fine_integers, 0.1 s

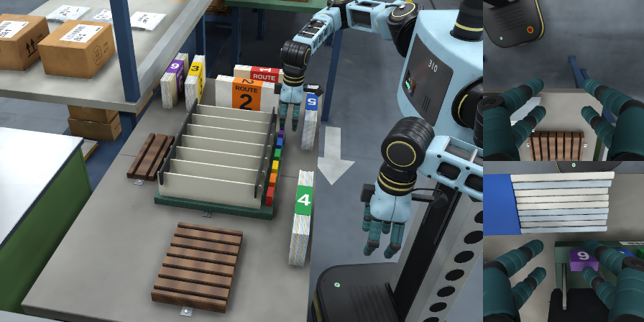R 363 -249 57, 0 0 -100, 26 97 0, 43, tips 19 -30 131, 19 30 131, -19 30 131, -19 -29 131. L 308 342 182, 0 0 -100, 25 97 0, 43, tips 19 30 131, 19 -30 131, -19 -29 131, -19 30 132. Base. Camera 625 881 811, -8 -78 -62, -100 8 2
36337,-24927,5657,-4062,-31100,-23,4304,1857,-2966,13124,1857,2958,13090,-1857,3022,13097,-1857,-2941,13127,30768,34219,18220,3996,31149,-12,4302,1852,2952,13129,1857,-2970,13092,-1857,-2938,13128,-1857,2992,13154,0,0,0

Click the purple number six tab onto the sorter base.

36432,-25004,4021,-4008,-31139,41,4348,1857,-2981,13125,1857,3017,13090,-1857,3063,13086,-1857,-2903,13095,30897,34278,18163,3998,31157,-4,4347,1853,2967,13129,1857,-3030,13092,-1857,-2944,13134,-1857,3000,13147,8,-6,-2
